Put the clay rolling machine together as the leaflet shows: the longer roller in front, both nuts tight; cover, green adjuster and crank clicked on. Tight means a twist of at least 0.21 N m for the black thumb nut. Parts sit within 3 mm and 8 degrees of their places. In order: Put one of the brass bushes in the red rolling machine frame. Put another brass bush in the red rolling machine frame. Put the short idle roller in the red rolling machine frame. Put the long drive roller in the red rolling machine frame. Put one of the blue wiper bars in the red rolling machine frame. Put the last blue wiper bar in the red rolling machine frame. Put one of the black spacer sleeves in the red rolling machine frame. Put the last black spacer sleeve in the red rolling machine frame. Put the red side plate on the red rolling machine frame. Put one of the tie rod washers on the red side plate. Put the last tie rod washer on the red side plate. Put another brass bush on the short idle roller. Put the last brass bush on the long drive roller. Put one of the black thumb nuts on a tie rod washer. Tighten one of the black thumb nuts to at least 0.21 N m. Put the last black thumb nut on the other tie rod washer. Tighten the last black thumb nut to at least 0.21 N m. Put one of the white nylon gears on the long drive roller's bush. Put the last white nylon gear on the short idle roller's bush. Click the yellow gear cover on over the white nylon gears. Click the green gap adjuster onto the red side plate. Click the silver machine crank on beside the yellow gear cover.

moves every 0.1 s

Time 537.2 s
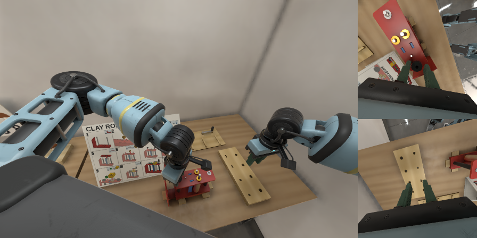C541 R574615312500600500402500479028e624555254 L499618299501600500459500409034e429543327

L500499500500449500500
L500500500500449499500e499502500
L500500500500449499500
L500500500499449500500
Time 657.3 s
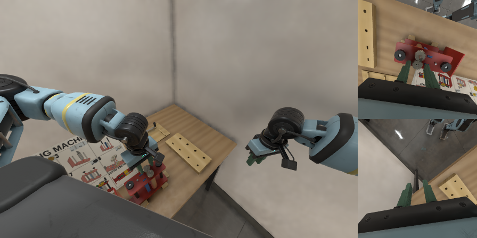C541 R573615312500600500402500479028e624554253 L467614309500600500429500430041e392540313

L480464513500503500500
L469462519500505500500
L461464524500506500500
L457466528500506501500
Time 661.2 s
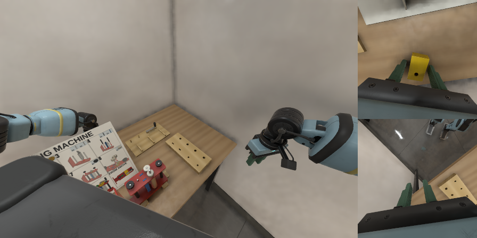C541 R573615312500600500402500479028e624555254 L383654363500600500406500467056e375557299

hold
L500500500500500500471
hold
hold
hold
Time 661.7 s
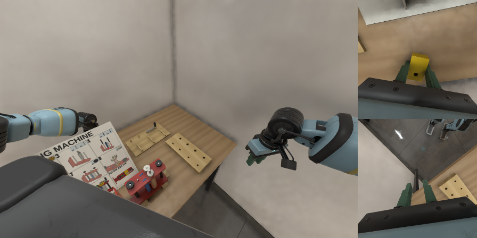C541 R573615312500600500402500479028e624555254 L384654363500600500406500467037e375557299

hold
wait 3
R499496502 L500494500
R496488506 L500483500
R492477512 L502470501
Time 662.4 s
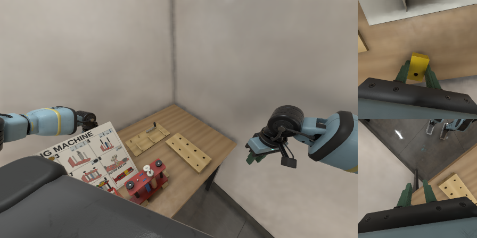C541 R573612313500600500402500479028e623553255 L383650363500600500406500467037e373555297

R489468518 L504458502
R486461522 L509449504
R485456525 L515444505
R485456525 L523444507
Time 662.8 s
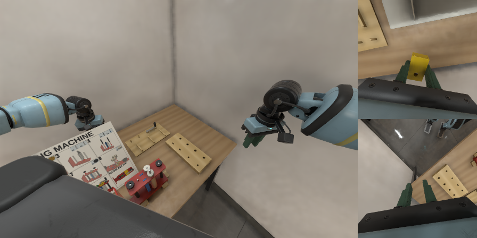C541 R567596323500600500402500479028e616546263 L388629365500600501405500467037e370550293

R486460524 L530447509e505485506
R487466520 L538451509e510483512
R491475515 L543455508
R494484511 L548461505
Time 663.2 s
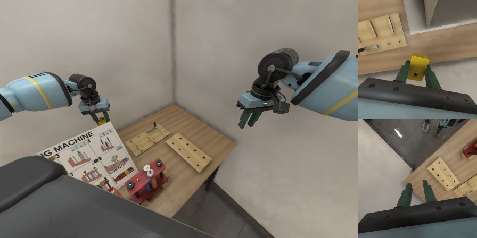C541 R562581332500600500402500479028e606538270 L403606368499600501405500467037e373543297

R496492508 L552467501
R497496505 L556472496
L556478489e517486514
L556484481e515486511
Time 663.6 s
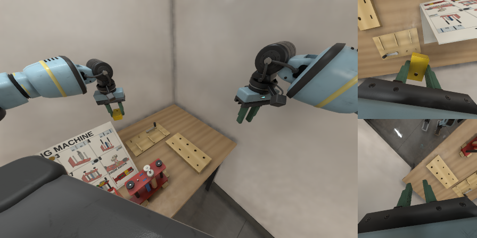C541 R560578334500600500402500479028e604537272 L427594366499600500405499467037e381538304

L555489472
L551495465
L546499460
L541503455e507496505
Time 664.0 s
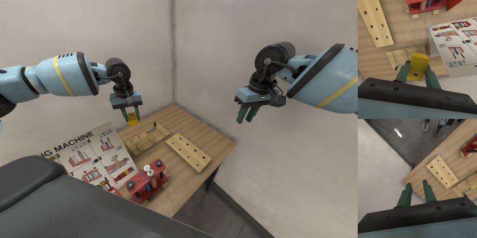C541 R561579334500600500402500479028e604537272 L450591351499600501405499467037e386535308

L535506453e506495504
L527508458e506496504
L518507468
L512507478
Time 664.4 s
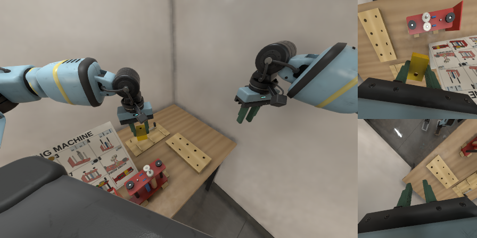C541 R560578334500600500402500479028e604537272 L462594333499600500405499467037e389532310

L507506487
L503505493
hold
hold
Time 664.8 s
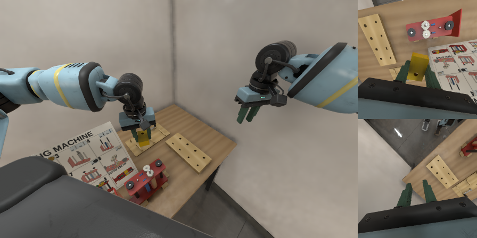C541 R560578334500600500402500479028e604537272 L464595329499600500405499467037e390533310

hold
B500499502
B501498507
B502496514
